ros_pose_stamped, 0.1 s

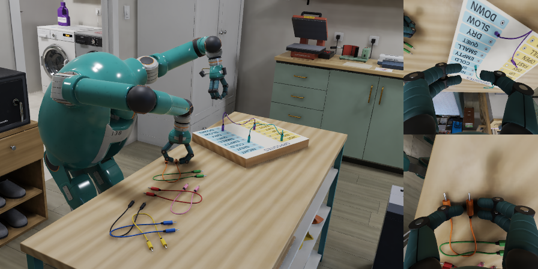R 380 45 2, -7 -6 -100, 80 59 -9, 22, tips 0 -21 129, 12 19 131, -12 19 131. L 435 306 226, 25 0 -97, 0 100 0, 29, tips 0 24 130, 12 -22 131, -12 -23 130. Base. Camera 1185 -1248 705, -44 82 -35, 87 49 6
right_pose: {position: {x: 0.3797, y: 0.0448, z: 0.0020}, orientation: {x: -0.449, y: -0.892, z: 0.042, w: 0.017}}
right_gripper: {position: 0.0224}
right_thumb: {thumb_x: 0.0000, thumb_y: -0.0207, thumb_z: 0.1291}
right_index: {index_x: 0.0115, index_y: 0.0189, index_z: 0.1311}
right_middle: {middle_x: -0.0115, middle_y: 0.0188, middle_z: 0.1306}
left_pose: {position: {x: 0.4346, y: 0.3058, z: 0.2264}, orientation: {x: 0.002, y: 0.992, z: 0.001, w: 0.124}}
left_gripper: {position: 0.0290}
left_thumb: {thumb_x: 0.0000, thumb_y: 0.0237, thumb_z: 0.1300}
left_index: {index_x: 0.0115, index_y: -0.0222, index_z: 0.1307}
left_middle: {middle_x: -0.0115, middle_y: -0.0225, middle_z: 0.1304}
base: {forward: 0.0000, left: 0.0000, turn_left: 0.000}

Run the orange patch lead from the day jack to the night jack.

right_pose: {position: {x: 0.3791, y: 0.0443, z: -0.0017}, orientation: {x: -0.450, y: -0.892, z: 0.040, w: 0.016}}
right_gripper: {position: 0.0226}
right_index: {index_x: 0.0115, index_y: 0.0194, index_z: 0.1314}
right_middle: {middle_x: -0.0115, middle_y: 0.0193, middle_z: 0.1302}
left_pose: {position: {x: 0.4349, y: 0.3059, z: 0.2263}, orientation: {x: 0.001, y: 0.992, z: 0.001, w: 0.124}}
left_gripper: {position: 0.0293}
left_thumb: {thumb_x: 0.0000, thumb_y: 0.0236, thumb_z: 0.1300}
left_index: {index_x: 0.0115, index_y: -0.0224, index_z: 0.1306}
left_middle: {middle_x: -0.0115, middle_y: -0.0221, middle_z: 0.1304}
